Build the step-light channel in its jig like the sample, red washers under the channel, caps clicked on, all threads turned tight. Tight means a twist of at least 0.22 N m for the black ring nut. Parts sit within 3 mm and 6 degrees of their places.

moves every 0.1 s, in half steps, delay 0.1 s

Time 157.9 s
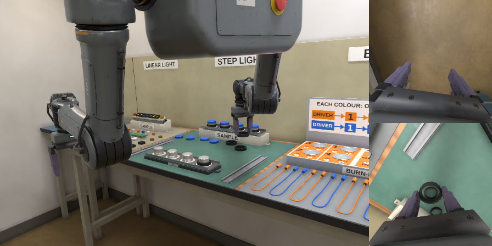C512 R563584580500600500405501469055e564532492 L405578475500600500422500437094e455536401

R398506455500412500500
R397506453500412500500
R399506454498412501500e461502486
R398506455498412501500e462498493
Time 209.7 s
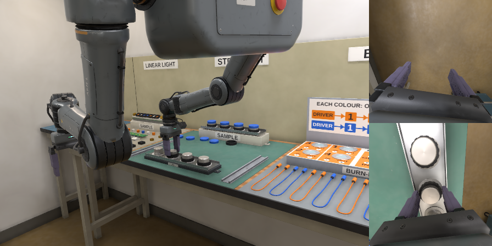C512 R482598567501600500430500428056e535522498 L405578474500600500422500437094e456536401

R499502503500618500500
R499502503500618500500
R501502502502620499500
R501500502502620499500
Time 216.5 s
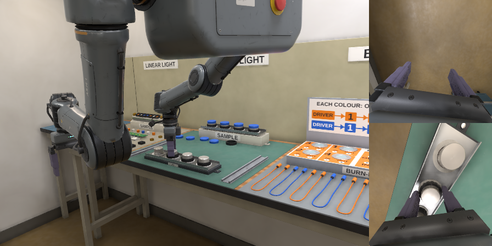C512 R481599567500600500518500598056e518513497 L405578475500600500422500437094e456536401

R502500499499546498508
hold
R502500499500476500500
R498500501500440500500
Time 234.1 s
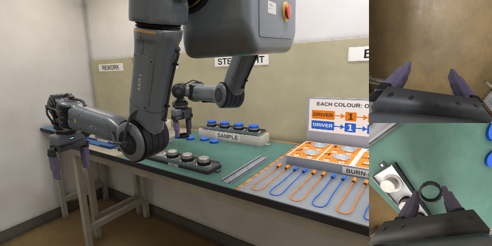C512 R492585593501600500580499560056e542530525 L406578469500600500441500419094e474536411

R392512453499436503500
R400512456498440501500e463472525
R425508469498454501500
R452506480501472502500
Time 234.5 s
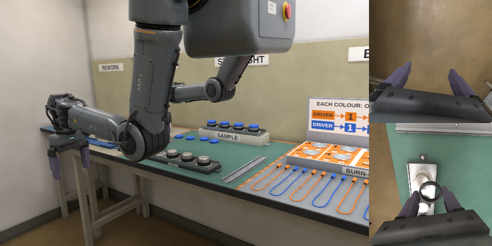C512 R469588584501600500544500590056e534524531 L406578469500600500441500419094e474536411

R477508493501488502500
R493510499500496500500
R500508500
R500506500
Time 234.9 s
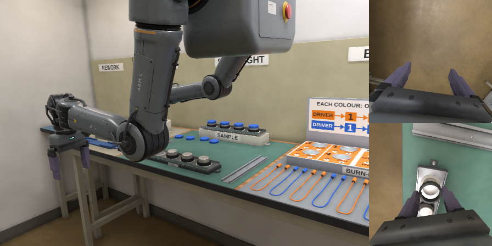C512 R464589582501600500535500594056e531522533 L406578469500600500441500419094e474536411

hold
hold
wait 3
R500504500
R502508499
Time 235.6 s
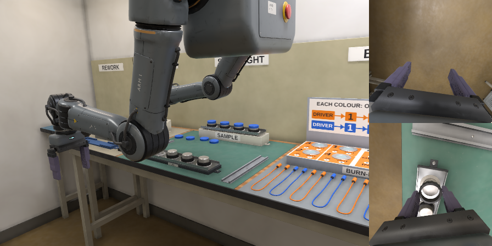C512 R464590582500600500536500593056e531522534 L406578469500600500441500419094e474536411

R503516501
R501524502
R500528500
R500528500
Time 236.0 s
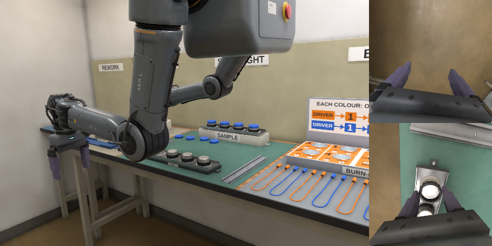C512 R465594582501600500536500593056e532521535 L406578469500600500441500419094e474536411

R500520500
R500510500
hold
hold
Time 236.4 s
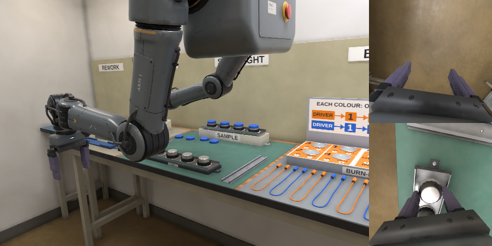C512 R465598582500600500536500593056e532520536 L406578469500600500441500419094e474536411

R500502500500532500500
R500502500500566500500
R500502500500592500500
R500502500500608500500
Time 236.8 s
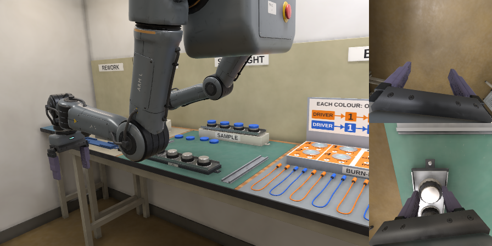C512 R465598582500600500557500582056e532522534 L406578469500600500441500419094e474536411

R500502500500616500500
R500502500500618500500
R500502500500618500500
R502502499500618500500
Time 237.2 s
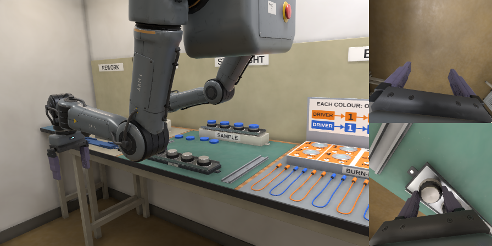C512 R465598582500600500599500512056e532526527 L406578469500600500441500419094e474536411

R502502499500620500500
R502502499500618500500
R502502499498618501500
R502502499498616501500e477496482
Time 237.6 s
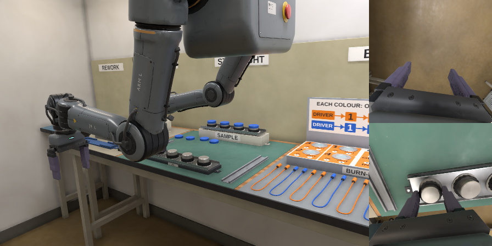C512 R464598582500600500571500429056e531527522 L406578469500600500441500419094e474536411

R502502499500616500500
R502502499500616500500
R502502499500616500500
R502502499500616500500
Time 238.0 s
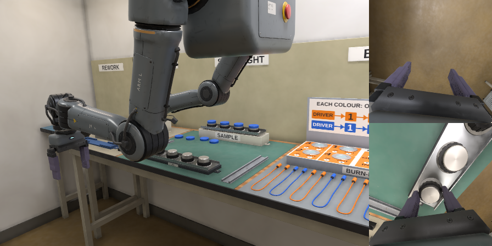C512 R464598582499600500489500401056e526526519 L406578469500600500441500419094e474536411

R502502499500616500500
R500502500500616500500
R500502500498616501500
R500502500498616501500
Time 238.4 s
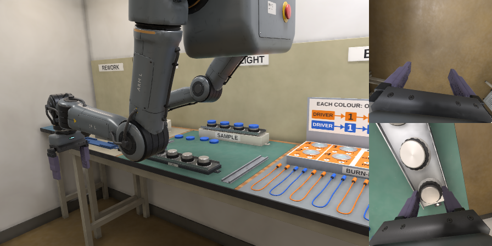C512 R464598582500600501416500446056e519522519 L406578469500600500441500419094e474536411

R499502498500616500500
R499502498500612500500
R499502498498596501500
R499502498498576501510
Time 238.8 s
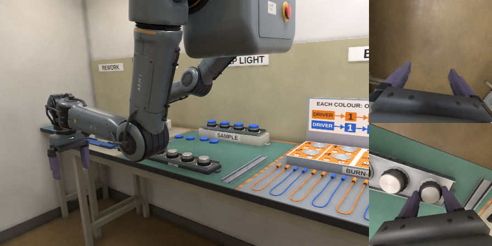C512 R465598582500600501405500531056e510515519 L406578469500600500441500419094e474536411

R499502498500546500508
hold
R499500498500476500500
R499500498500438500500
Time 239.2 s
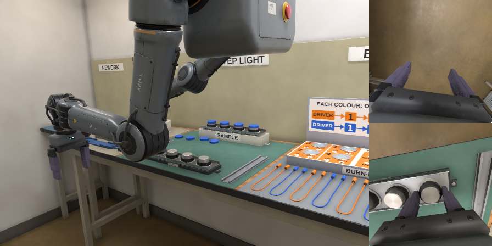C512 R465598582500600501423500564056e508512520 L406578469500600500441500419094e474536411

R501500502500408500500
R499500503500390500500
R499500503500384500500
R500500500498384501500
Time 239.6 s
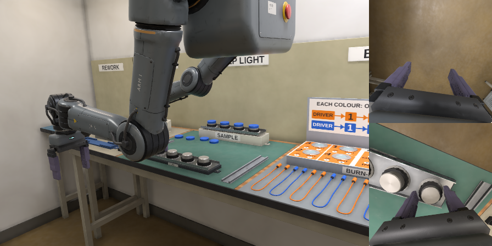C512 R464598582500600501400500506064e512516519 L406578469500600500441500419094e474536411

R500500500498384501500
R500500500500384500500
R500500500500384500500
R500500500499384503500
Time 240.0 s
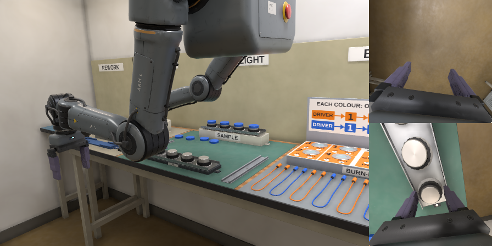C512 R464598582500600500433500426064e520523519 L406578469500600500441500419094e474536411

R501500502499386503500
R502500499500386500500
R500500500500384500500
R500500500500384500500
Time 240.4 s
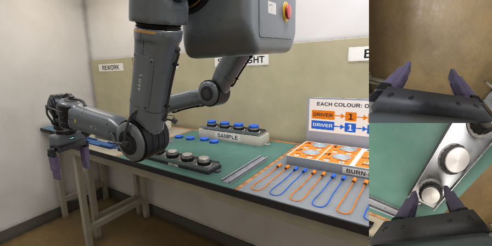C512 R465598582500600500515500401064e528527520 L406578469500600500441500419094e474536411

R501498502501384502500
R500500500499384503500
R500500500498384501500
R498498501500386500500e504494518
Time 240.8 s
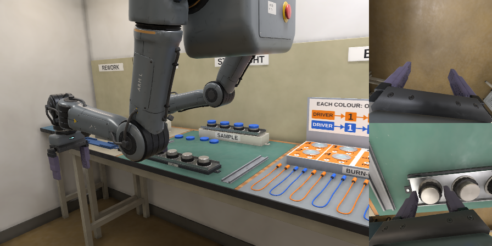C512 R465598582500600500587500450064e532527523 L406578469500600500441500419094e474536411

R498500501500386500500
R499502498498384501500
R500498500498384501500
R500498500500388500500
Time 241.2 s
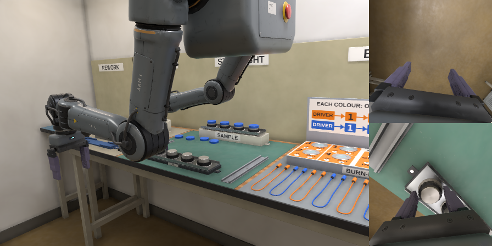C512 R465598582500600500593500536064e533525529 L406578469500600500441500419094e474536411

R500500500500402500500e499482527
R500500500498424501486
R499500498498454501500
R500500500500480500500
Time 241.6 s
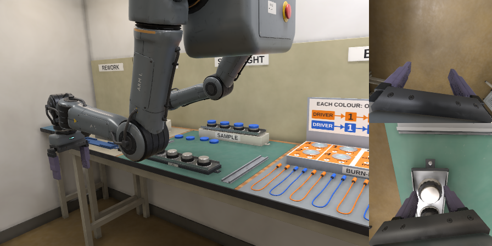C512 R465598582500600500544500590064e533521535 L406578469500600500441500419094e474536411

R500500500500494500500
hold
hold
hold
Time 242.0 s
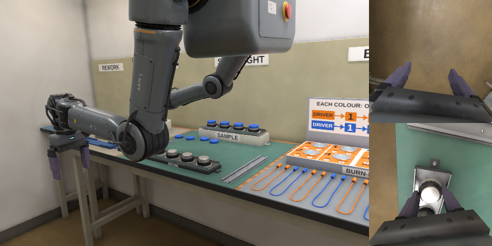C512 R465598582500600500536500593055e533520536 L406578469500600500441500419094e474536411

hold
R498500501500532500500
R498500501500566500500
R498500501501590502500
R500500500501608502500
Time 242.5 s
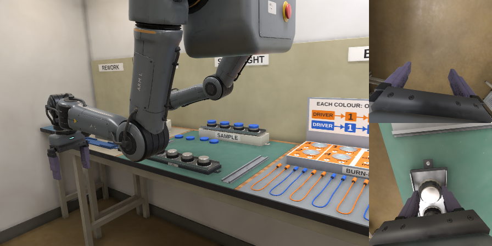C512 R465598582500600500564500577055e532521534 L406578469500600500441500419094e474536411

R501500502500616500500e500522461
R501500502500616500500
R501498502500616500500
R501498502500616500500
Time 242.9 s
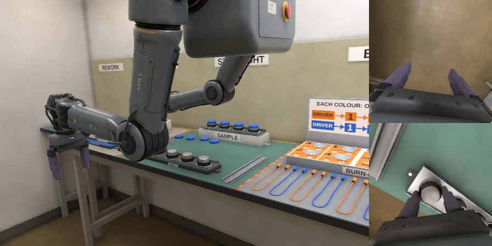C512 R464598582500600500600500499055e533526527 L406578469500600500441500419094e474536411

R501500502500616500500
R501500502500616500500
R503498501500616500500
R503498501500616500500
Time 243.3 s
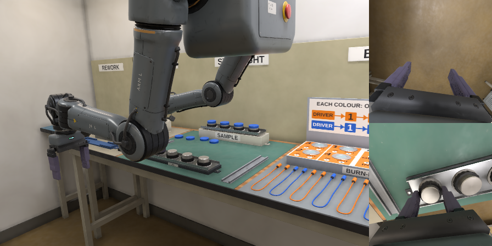C512 R464598582500600500562500422055e531527522 L406578469500600500441500419094e474536411

R503500501500616500500
R501500502499616498500
R503498501499616498500e465484494
R502498499500616500500
